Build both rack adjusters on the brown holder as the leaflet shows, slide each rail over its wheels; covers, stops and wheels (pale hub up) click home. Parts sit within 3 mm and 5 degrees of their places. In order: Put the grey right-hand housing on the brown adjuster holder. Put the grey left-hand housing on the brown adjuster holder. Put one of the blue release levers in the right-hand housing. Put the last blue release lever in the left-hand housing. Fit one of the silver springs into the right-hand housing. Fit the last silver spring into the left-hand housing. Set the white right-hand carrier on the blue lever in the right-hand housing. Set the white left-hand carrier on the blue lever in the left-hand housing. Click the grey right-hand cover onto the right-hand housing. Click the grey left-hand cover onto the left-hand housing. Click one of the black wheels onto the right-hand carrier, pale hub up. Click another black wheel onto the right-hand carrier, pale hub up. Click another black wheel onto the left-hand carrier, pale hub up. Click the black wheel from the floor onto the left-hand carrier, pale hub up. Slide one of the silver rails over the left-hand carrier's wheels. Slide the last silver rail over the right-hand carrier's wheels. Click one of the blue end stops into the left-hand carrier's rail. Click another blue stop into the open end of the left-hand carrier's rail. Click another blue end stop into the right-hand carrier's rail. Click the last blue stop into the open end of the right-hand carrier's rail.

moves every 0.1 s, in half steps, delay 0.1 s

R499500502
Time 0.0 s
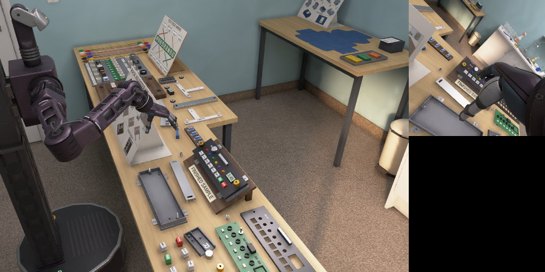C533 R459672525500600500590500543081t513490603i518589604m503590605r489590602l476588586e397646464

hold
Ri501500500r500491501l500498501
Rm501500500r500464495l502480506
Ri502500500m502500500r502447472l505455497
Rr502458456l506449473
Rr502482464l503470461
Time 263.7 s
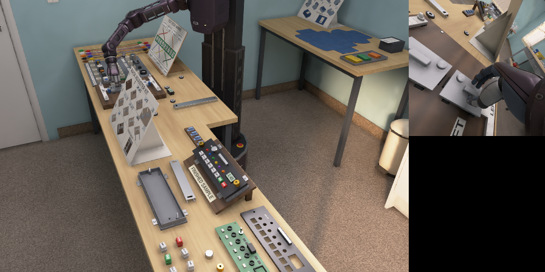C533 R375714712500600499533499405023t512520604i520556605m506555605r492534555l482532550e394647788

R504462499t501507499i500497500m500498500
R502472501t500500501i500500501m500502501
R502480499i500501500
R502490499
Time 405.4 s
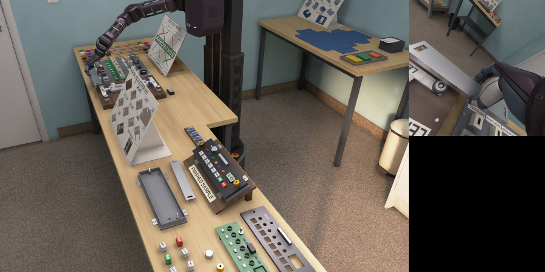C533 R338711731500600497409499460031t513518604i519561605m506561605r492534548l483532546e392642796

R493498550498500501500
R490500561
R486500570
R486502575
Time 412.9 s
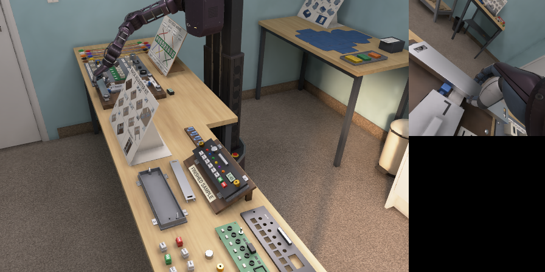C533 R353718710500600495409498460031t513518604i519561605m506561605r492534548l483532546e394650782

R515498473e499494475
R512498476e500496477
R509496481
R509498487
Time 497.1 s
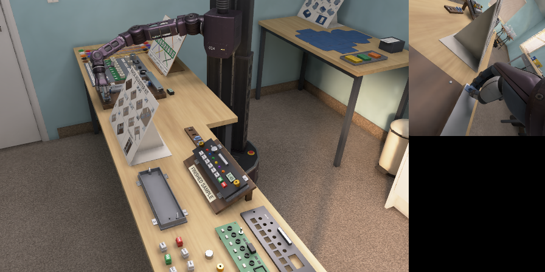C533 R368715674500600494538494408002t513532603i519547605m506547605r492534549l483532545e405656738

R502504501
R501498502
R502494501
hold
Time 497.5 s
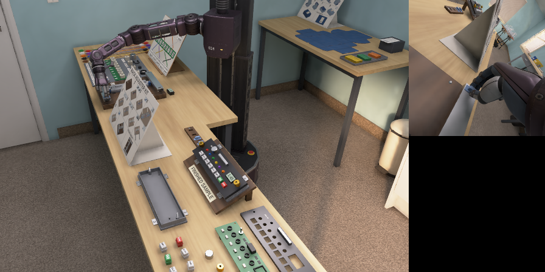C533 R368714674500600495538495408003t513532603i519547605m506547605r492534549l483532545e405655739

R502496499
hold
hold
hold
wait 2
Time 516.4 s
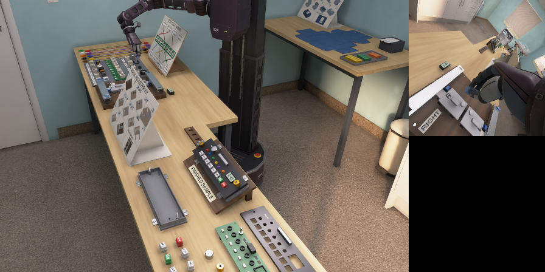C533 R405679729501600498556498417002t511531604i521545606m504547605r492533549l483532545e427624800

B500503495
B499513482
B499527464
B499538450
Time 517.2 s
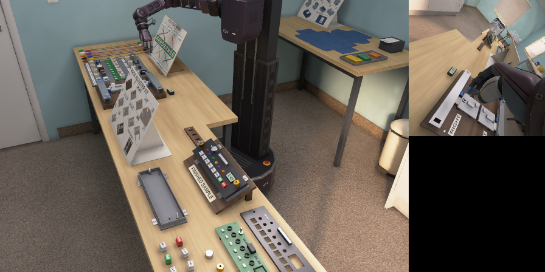C533 R422679744500600498536498407002t511531604i521545606m504547605r492533549l483532545e459624808

B500516478
hold
hold
hold
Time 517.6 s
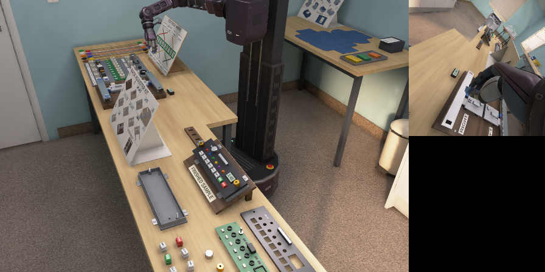C533 R424680747501600498533498406002t511531604i521545606m504547605r492533549l483532545e465624809

hold
hold
hold
hold
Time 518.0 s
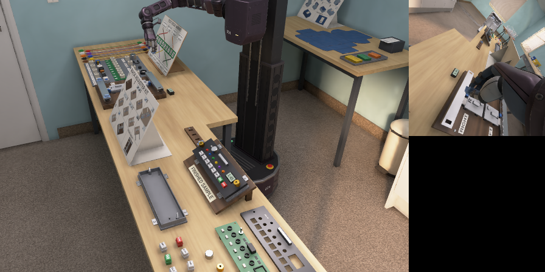C533 R425679746501600498533498406002t511531604i521545606m504547605r492533549l483532545e464624809

R500502500
R495516505
R487532512500498500500
R477552521500496500500
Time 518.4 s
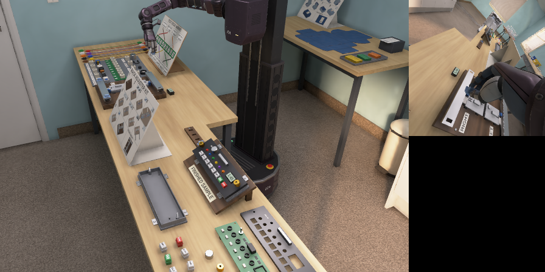C533 R423683748501600498533498406002t511531604i521545606m504547605r492533549l483532545e464624808

R470566525500496500500
R466576528501496502500
R467576530501494502500
R473568524
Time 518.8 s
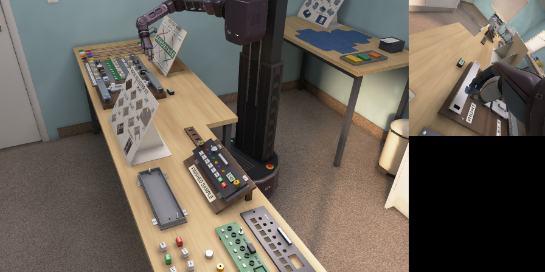C533 R416698754501600498537498407002t511531604i521545606m504547605r492533549l483532545e459630802

R482558517
R492546508501498502500
R499532502
R502518499
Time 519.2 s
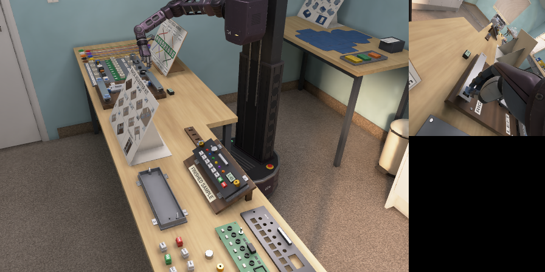C533 R414707756501600498538497408002t511531604i521545606m504547605r492533549l483532545e457634798

hold
hold
hold
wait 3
R501498498496502499500
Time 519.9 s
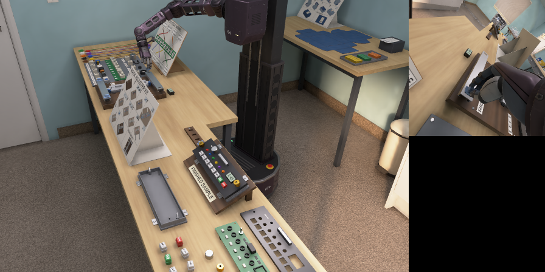C533 R414709756500600498538498408002t511531604i521545606m504547605r492533549l483532545e457635798

R499500496491504496500
R499500496486506494500
R499502496484506494500
R499504496486506496500
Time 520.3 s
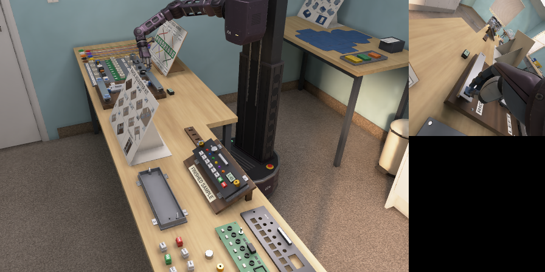C533 R413709756503600492535491407002t511531604i521545606m504547605r492533549l483532545e457637797

R501508498491504496500
R501506498
R502506499498500501500
hold
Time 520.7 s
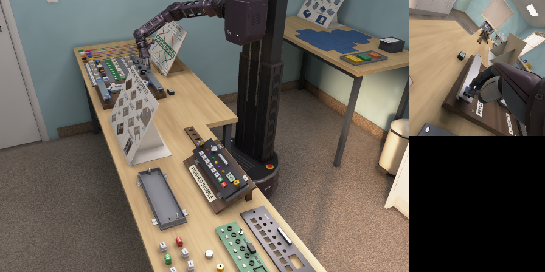C533 R413710755505599484532484407002t511531604i521545606m504547605r492533549l483532545e457639796

hold
hold
R501502498
R501506498
R502508499
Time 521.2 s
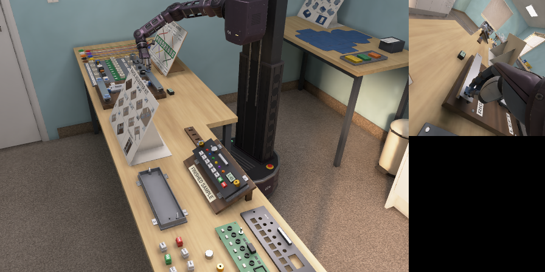C533 R413711755505599484532483407002t511531604i521545606m504547605r492533549l483532545e457640795

R502510499
R502510499
R504510499
R504510499
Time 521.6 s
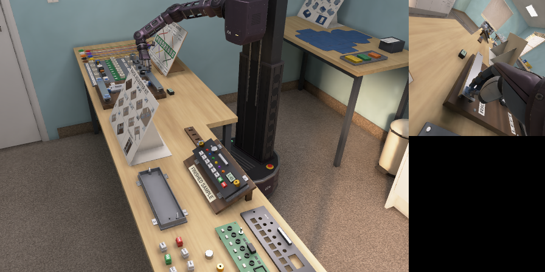C533 R413713755505599484532483407002t511531604i521545606m504547605r492533549l483532545e456641794

R502510499
R502508499
R502508499
R499500498
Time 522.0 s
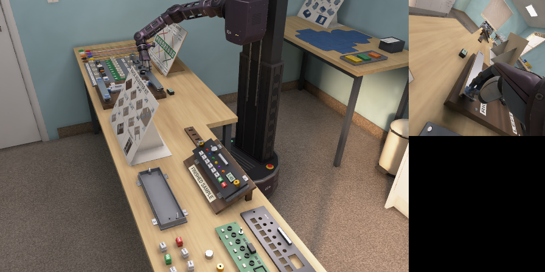C533 R413714755505599484532483407002t511532604i521545606m504548605r492533549l483532545e456642794

R501500498
hold
hold
hold
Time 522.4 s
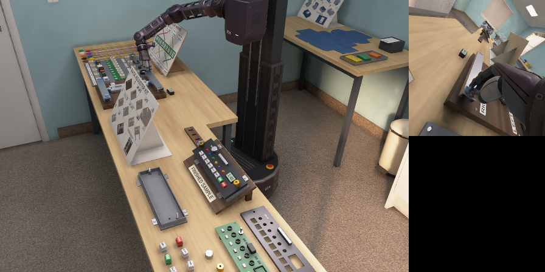C533 R413714755505599484532483407002t511532604i521546606m504548605r492533549l483532545e456642794

hold
R502506499
R502510499
R502514499
R502518499
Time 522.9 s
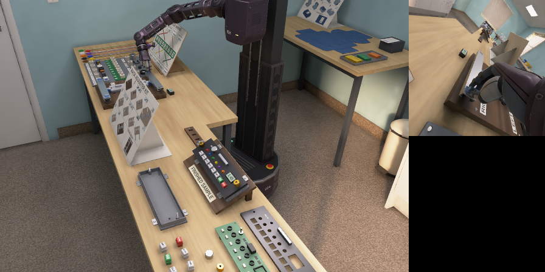C533 R413714755505599484532483407002t511532604i521546606m504548605r492533549l483532545e456642793

R501518498
R503516497
Rl500499500
hold
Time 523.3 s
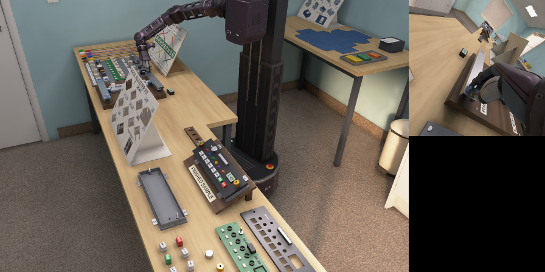C533 R413715755504598483532483407002t511532604i521545606m504548605r492533549l483532545e456643793

R501510498i497490496
R501504498
R501498498t503516494m500492496
R502494499t503515494m500491496
hold
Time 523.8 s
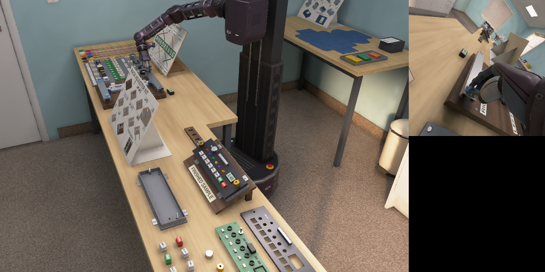C533 R413714755505599484532483407003t511532604i521546606m505548605r492533549l482531545e456642794

hold
hold
hold
hold
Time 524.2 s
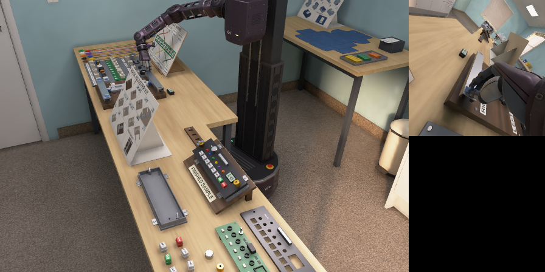C533 R413714755505599484532483407003t511531604i521545606m505548606r492533549l482531545e456642794

Rt501508497i498495498m500495498
Rt500501500i500501500m500500501
Rt500498500i500502500m500502500
Rt500496500i500504500m500504499
Rt500496500i500504500m500504499
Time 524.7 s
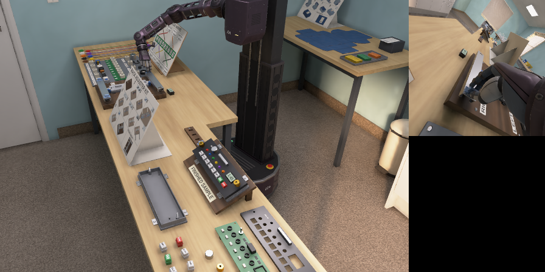C533 R413714755505599484532483407007t511529604i521547606m505549606r492533549l482531545e456642794

hold
Rt501500500i500504500r500500502l500500501
Rt502500500r500500505l500501503
R503496497i499501500r500501504l500501503
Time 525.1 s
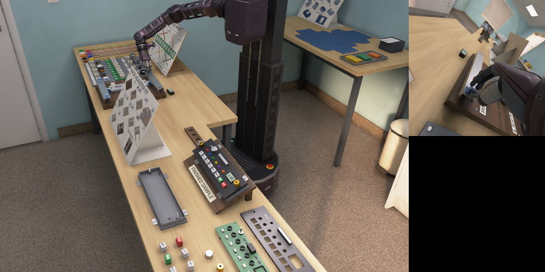C533 R413714755505599484533483407013t511526604i521551606m505553605r492533549l482531546e456642794

R503490497r500500502
R502482499r500500502l500500501
R502470499l500500501
R502462499
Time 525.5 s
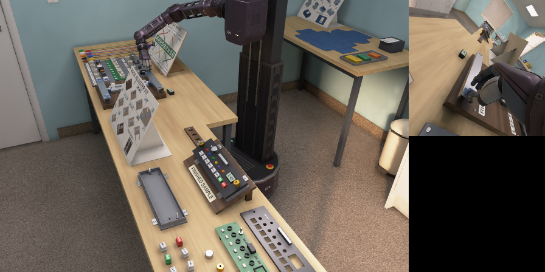C533 R413712755505599484533483407014t512526604i520553606m505553605r492533554l482532549e457641795

R502460499r500501501
R502466499l500501501
R501472498
R502482499
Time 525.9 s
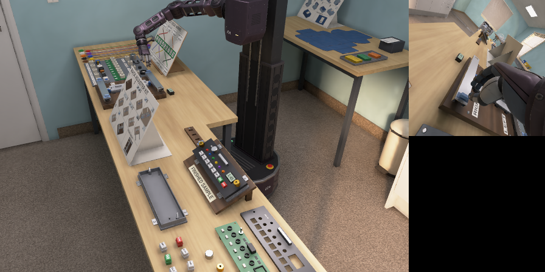C533 R413704755505599484533483407014t512526604i520552606m505553605r492534555l482533550e458636799

hold
hold
hold
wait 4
R501484498t500497501i500503500m500502500
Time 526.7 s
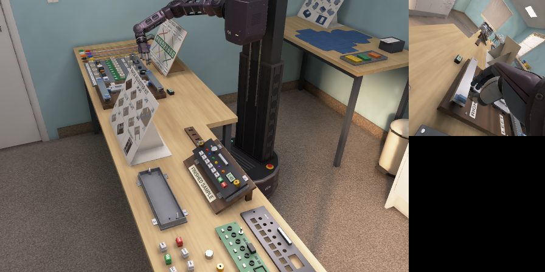C533 R413703755505599484533483407014t512526604i520552606m505553605r492534555l482533550e458635799

R501470498
R502458499
R504456499
R502462499
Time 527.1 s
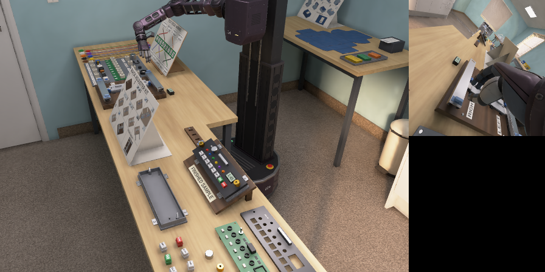C533 R413698755505599484533483407019t512524605i520555606m505555605r492534555l482533550e459633801

R501472498
R501486498
R502494499
hold
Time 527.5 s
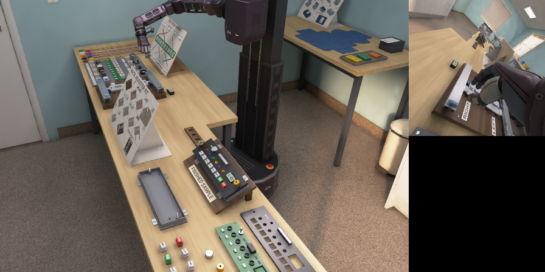C533 R413692755505599484533483407019t512524605i520555606m505555605r492534555l482533550e460631802

hold
B499501501
B493505508
B483514522
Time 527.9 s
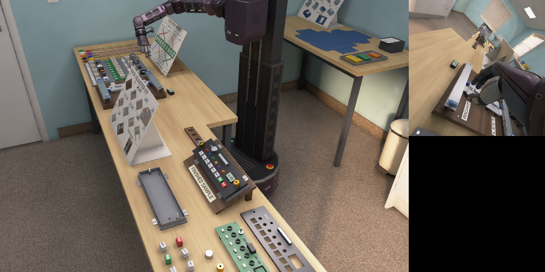C533 R413692755505599484533483407019t512524605i520555606m505555605r492534555l482533550e460631802

B471524537
B461531547
B456534553
B456534554
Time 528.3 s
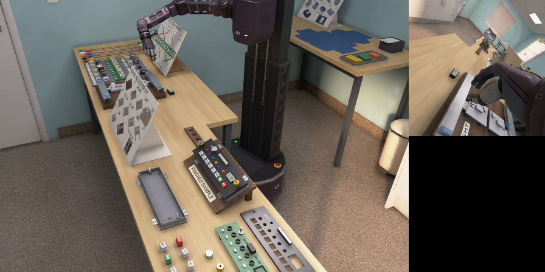C533 R426692741507599485541483411019t512524605i520555606m505555605r492534555l482533550e468630793

B459531550
B467525541
B479517527
B491508512
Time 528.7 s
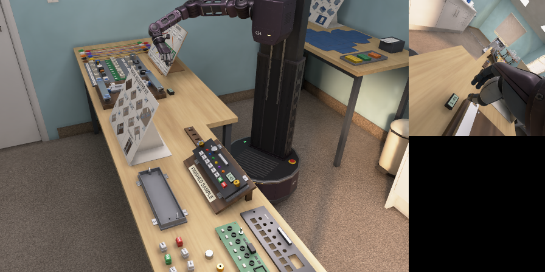C533 R450691721508599486555483418019t512524605i520555606m505555605r492534555l482533550e483631778

hold
hold
hold
hold
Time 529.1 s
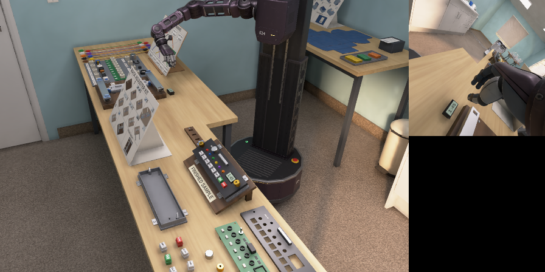C533 R451692720509599486556483419019t512524605i520555606m505555605r492534555l482533550e484631777

hold
hold
hold
B501501501
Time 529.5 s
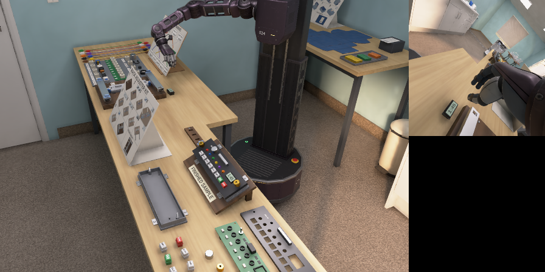C533 R451692720509599486556483419019t512524605i520555606m505555605r492534555l482533550e484631778

B507505508
B518513521
B530522535
B539529546
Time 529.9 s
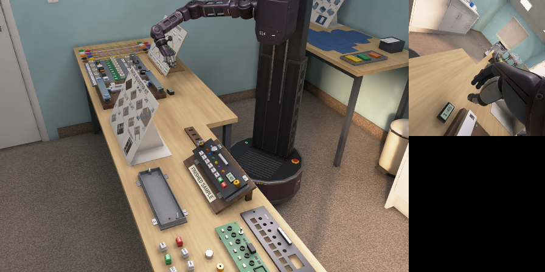C533 R452692709509598485559483421019t512524605i520555606m505555605r492534555l482533550e482631762

B544533552
B545533553
B541530548
B534525540
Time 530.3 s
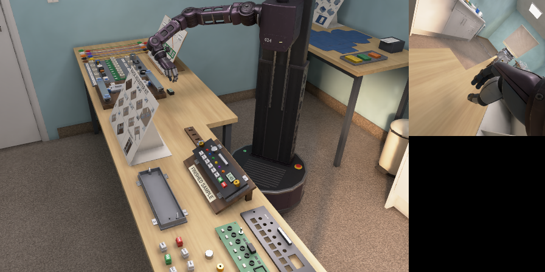C533 R459692662511599488571483431019t512524605i520555606m505555605r492534555l482533550e480631721

B524517528
B511508513
hold
hold
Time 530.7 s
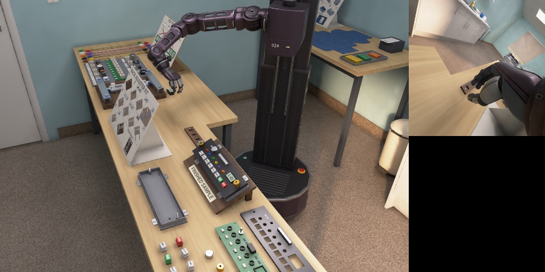C533 R465692642512599489575484436019t512524605i520555606m505555605r492534555l482533550e481631707

hold
hold
hold
hold
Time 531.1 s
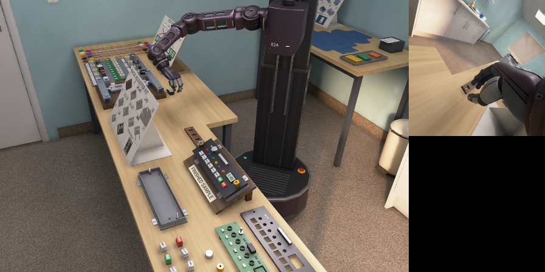C533 R464692643512599489575483436019t512524605i520555606m505555605r492534555l482533550e481631707

hold
R512502482501504502500
R524508460502508501500
R536514436503512503500
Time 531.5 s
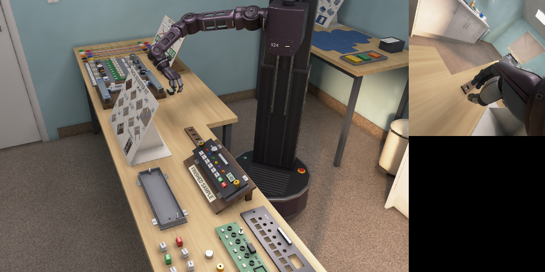C533 R466692641511599489574484435019t512524605i520555606m505555605r492534555l482533550e481631706

R543518422504516505500
R549520409505518505500
R552522403505520505500
R555524400506520507500
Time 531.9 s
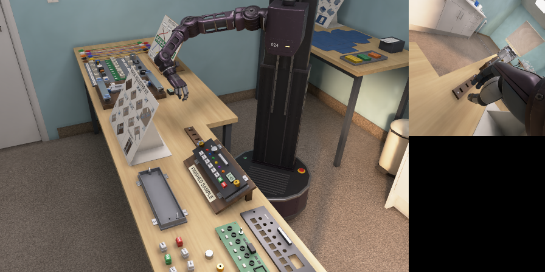C533 R473696627508599491568488427019t512524605i520555606m505555605r492534555l482533550e481634701

R555522400506520507500
R555522400505520505500e510514425
R553522400505522505500e514510417
R550522403505520505500
